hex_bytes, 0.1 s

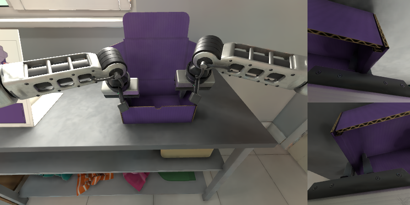R 121 303 407, -3 91 42, -100 -1 -4, 20. L -104 329 400, -1 91 41, -100 0 -2, 9. Base. Head -9 40. Camera 353, 0 64 77, 100 0 0

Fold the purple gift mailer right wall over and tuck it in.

800800800800800800FEF800800800800800800FFF800800800800800
